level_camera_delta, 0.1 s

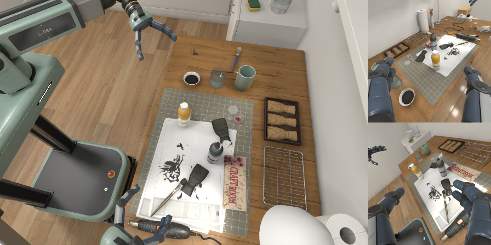R -85 567 59, 43 48 76, 69 36 -63, 92, tips 0 -57 146, 12 52 147, -12 52 147. L -103 575 636, 54 44 -71, -83 17 -53, 126, tips 0 75 145, 12 -74 147, -12 -74 147. Camera 875, 0 88 47, 100 0 0

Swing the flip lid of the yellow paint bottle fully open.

R505528562490501500491t500507500i500496500m500496500 L527517482507505505500
